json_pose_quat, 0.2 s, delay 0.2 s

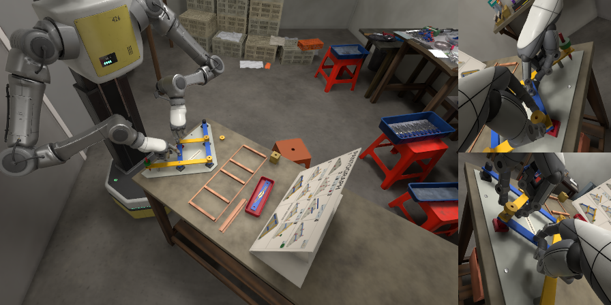R 441 -127 39, 3 4 -100, 71 70 5, 0, tips 27 86 101, 31 119 131, 6 44 70, -11 41 63. L 425 -14 71, 0 0 -100, -70 71 0, 9, tips 16 -34 134, 17 -68 136, 7 -49 67, -11 -47 60. Base. Camera 1032 -496 822, -37 55 -75, 81 58 3
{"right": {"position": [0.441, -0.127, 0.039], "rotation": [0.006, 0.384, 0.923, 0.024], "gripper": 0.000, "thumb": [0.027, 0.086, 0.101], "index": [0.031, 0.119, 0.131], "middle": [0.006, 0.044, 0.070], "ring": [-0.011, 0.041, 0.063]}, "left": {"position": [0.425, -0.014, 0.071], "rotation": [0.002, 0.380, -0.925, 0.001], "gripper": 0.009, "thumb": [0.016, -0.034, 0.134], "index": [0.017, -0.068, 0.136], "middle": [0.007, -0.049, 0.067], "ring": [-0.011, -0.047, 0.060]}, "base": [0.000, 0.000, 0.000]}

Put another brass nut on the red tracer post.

{"right": {"position": [0.440, -0.129, 0.030], "rotation": [-0.001, 0.385, 0.923, 0.000], "thumb": [0.028, 0.085, 0.102], "index": [0.030, 0.106, 0.135], "middle": [0.006, 0.044, 0.069], "ring": [-0.011, 0.040, 0.064]}, "left": {"position": [0.426, -0.013, 0.064], "gripper": 0.000, "thumb": [0.017, -0.043, 0.131], "index": [0.018, -0.059, 0.132]}}
